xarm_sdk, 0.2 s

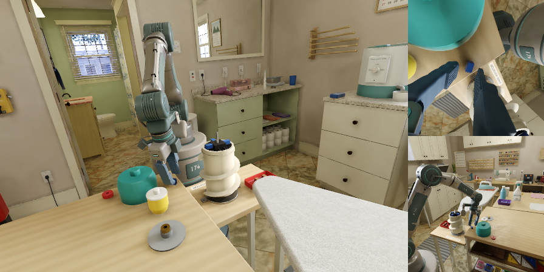R 414 -296 142, -13 23 -97, -46 85 26, 36. Camera 947 -611 481, -71 62 -34, 68 73 -9
arm.set_servo_cartesian([414.4, -295.6, 142.5, 164.8, -0.6, -151.7])
arm.set_gripper_position(340)

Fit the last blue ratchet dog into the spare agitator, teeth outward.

arm.set_servo_cartesian([414.5, -295.2, 136.6, 164.7, -0.1, -151.7])
arm.set_gripper_position(245)
